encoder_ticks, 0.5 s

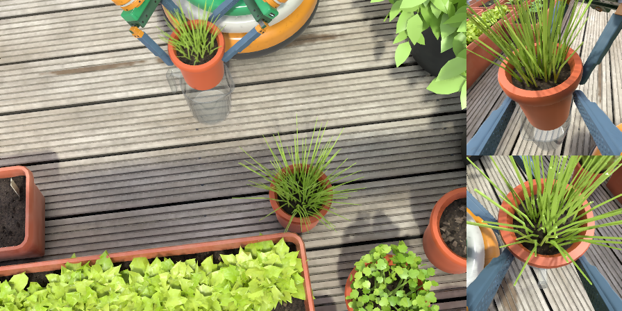R joints -17 39 10 136 64 -85 149, 294 -153 272, 30 49 -82, 84 -53 -1, 80. L joints -9 5 -24 124 40 -70 136, 299 -69 275, 29 -79 -54, -94 -35 0, 80. Torso joints 200. Camera 1012 -49 1400, -37 -1 -93, 11 99 -6
1858,2494,2164,3591,2782,1084,3740,80,1943,2104,1777,3454,2505,1248,3599,80,200

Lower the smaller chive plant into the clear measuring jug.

1832,2461,2121,3570,2710,1145,3690,80,1926,2117,1772,3368,2562,1349,3490,80,200
